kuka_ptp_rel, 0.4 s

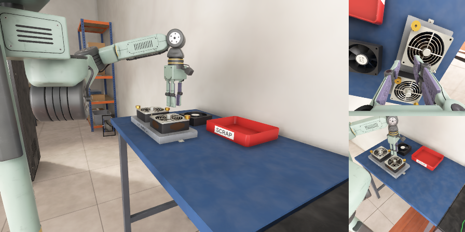R joints -62 106 71 111 67 101 34, 646 24 122, -1 0 -100, -100 -4 1, 32. Torso joints 579. Base. Camera 95 -542 255, 68 70 -24, 72 -69 1

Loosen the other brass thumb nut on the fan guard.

PTP_REL {A1 3.01, A2 -0.21, A3 -0.76, A4 1.36, A5 -0.20, A6 0.09, A7 40.61}
